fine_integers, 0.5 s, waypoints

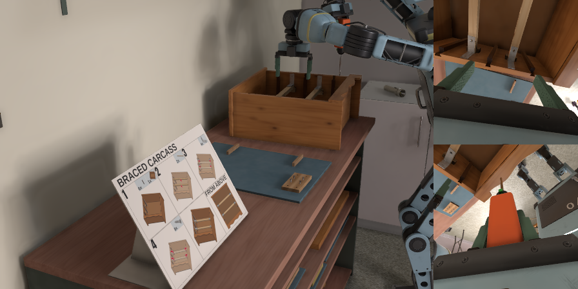R 409 39 409, -26 26 -93, -68 -74 -2, 42. L 589 114 273, 1 1 -100, -98 20 -1, 110. Base. Camera 450 2076 750, 21 -91 -36, -98 -21 -2
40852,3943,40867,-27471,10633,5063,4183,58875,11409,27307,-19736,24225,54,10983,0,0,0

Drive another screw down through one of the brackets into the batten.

40848,4100,40938,-27488,10634,5057,3192,58865,11553,27281,-19742,24232,40,10983,852,3015,1
